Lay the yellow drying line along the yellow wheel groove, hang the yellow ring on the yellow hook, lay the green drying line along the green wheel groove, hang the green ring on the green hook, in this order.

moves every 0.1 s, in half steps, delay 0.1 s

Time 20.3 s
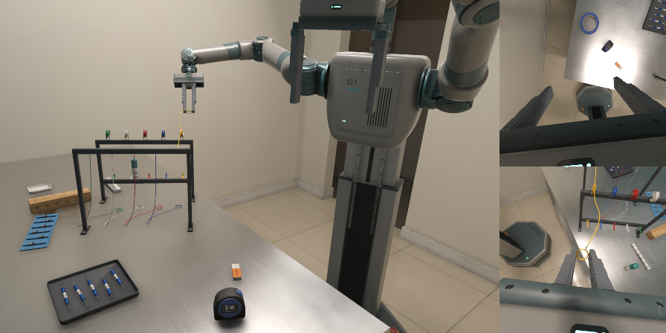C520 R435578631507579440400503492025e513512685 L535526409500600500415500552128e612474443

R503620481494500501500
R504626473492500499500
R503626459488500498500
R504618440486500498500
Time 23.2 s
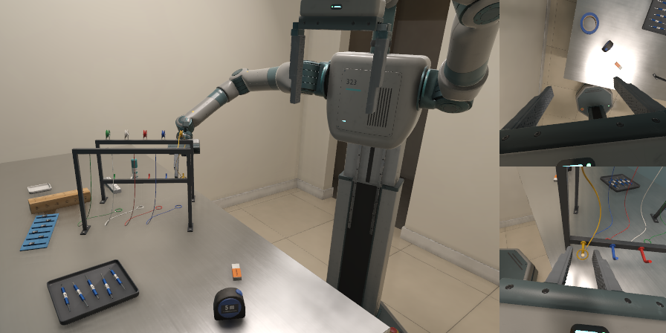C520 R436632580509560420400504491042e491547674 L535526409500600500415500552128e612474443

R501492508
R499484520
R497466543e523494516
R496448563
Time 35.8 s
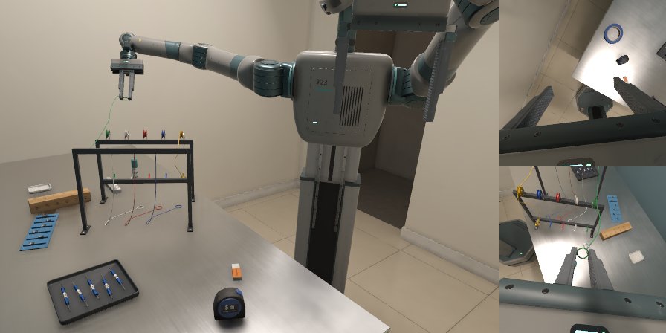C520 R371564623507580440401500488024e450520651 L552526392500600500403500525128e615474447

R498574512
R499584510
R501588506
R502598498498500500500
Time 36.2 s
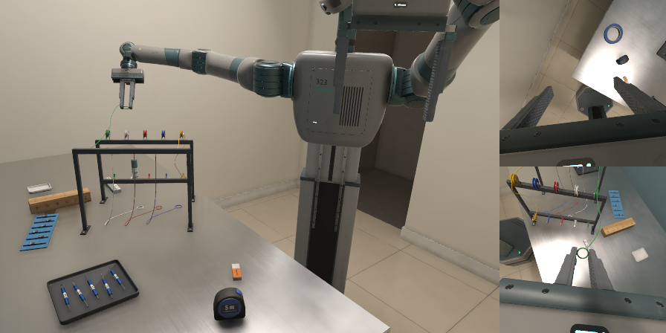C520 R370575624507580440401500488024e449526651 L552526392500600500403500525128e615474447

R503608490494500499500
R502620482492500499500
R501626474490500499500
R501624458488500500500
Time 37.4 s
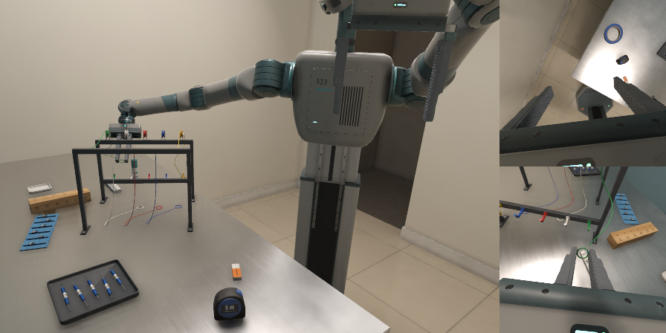C520 R370624595509564424401496486024e448564643 L552526392500600500403500526128e615474447

R502506422491492511500
R503510442
R506514454
R506518469
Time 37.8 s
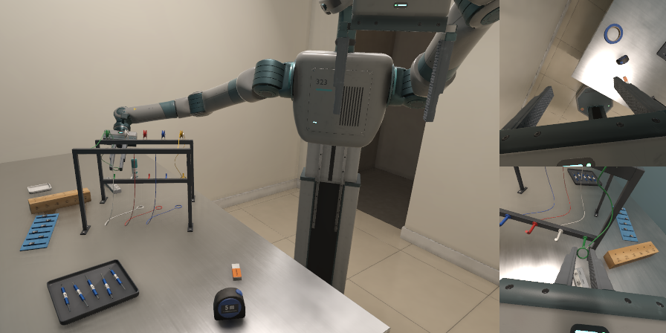C520 R370626581509561421402489481024e447569640 L552526392500600500403500525128e615474447

R505520476
R504522484
R504522488
R504518488
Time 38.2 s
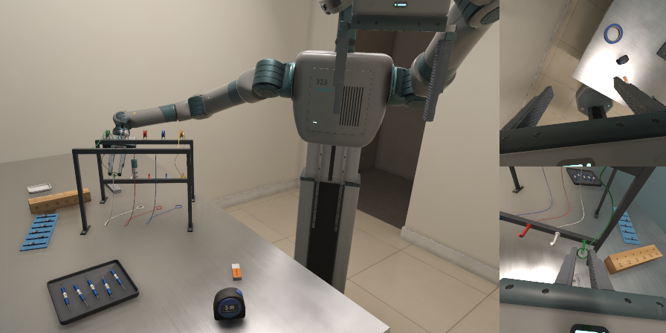C520 R370630576509560421403489481024e447572639 L552526392500600500403500525128e615474447

R504512484
hold
R505502493
hold
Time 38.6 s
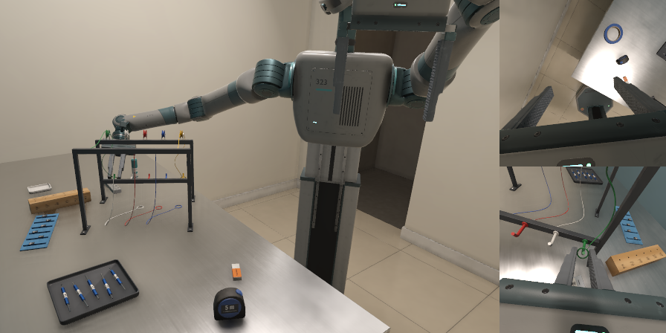C520 R370633573509560421403489481024e447573637 L552526392500600500403500525128e615474447

hold
hold
R502496502500498500518
hold
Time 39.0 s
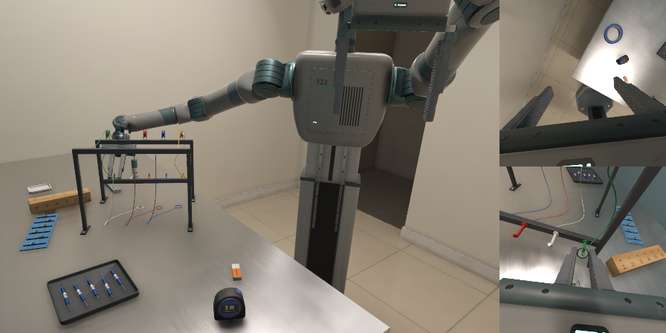C520 R370633573509560421403489481030e447574637 L552526392500600500403500525128e615474447

hold
hold
R501496504
R502488514
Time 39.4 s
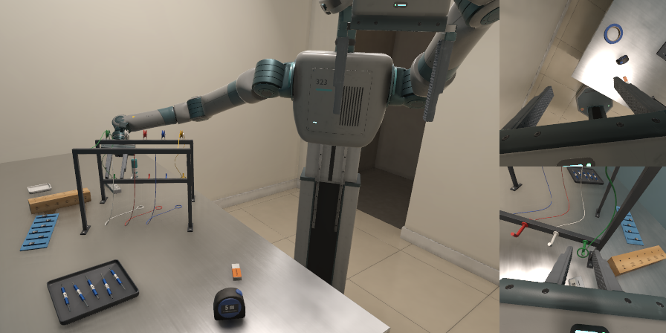C520 R370633573510560421403489480042e447573637 L552526392500600500403500525128e615474447

R500476532
R497456556
R492434576500502500500
R492410580508504497500
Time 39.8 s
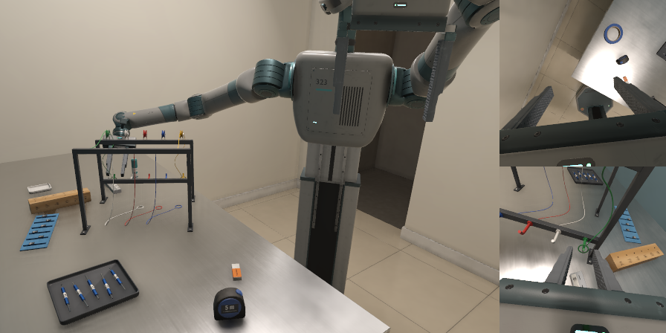C520 R370629579509560421403489480042e447571638 L552526392500600500403500526128e615474447

R492394576519508492500
R496386564526512489500e499402538
R497390554528512489500e498406530
R499410540523510491500
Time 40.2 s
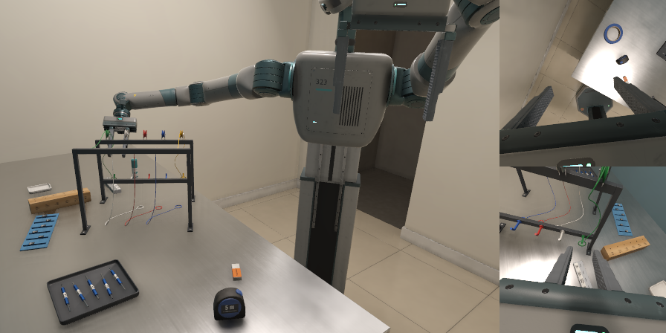C520 R368612591508568427401495484042e447558645 L552526392500600500403500525128e615474447

R498434528517506494500
R500460516509504495500
hold
hold
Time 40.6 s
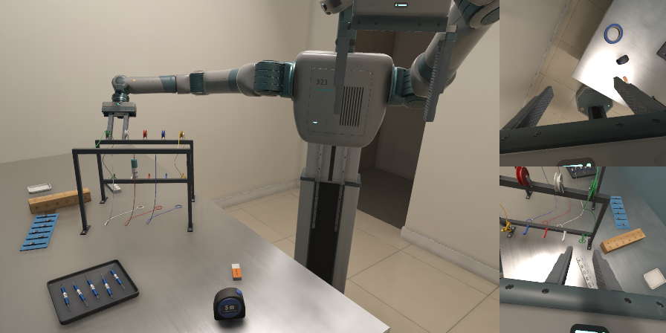C520 R368602595508574433401500488042e447548647 L552526392500600500403500525128e615474447

hold
hold
hold
hold
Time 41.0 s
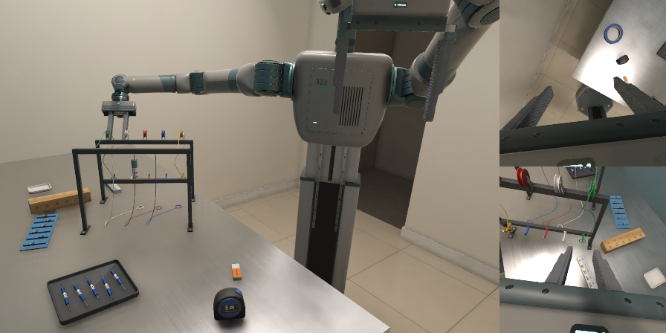C520 R368602595508574433401500488042e447547647 L552526392500600500403500525128e615474447

hold
hold
hold
hold
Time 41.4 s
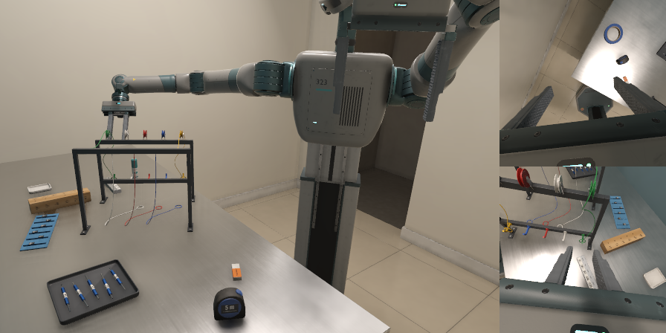C520 R368602595508574433401500488042e447547647 L552526392500600500403500525128e615474447

hold
hold
hold
hold
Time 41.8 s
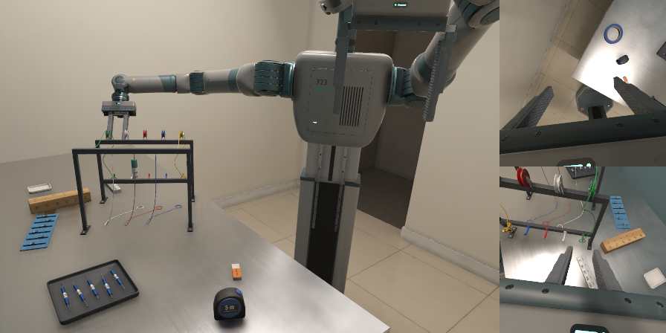C520 R368602595508574433401500488042e447547647 L552526392500600500403500525128e615474447

hold
hold
hold
hold
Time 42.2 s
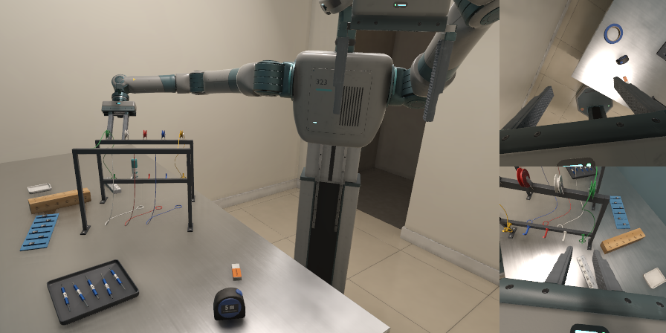C520 R368602595508574433401500488042e447547647 L552526392500600500403500525128e615474447

done
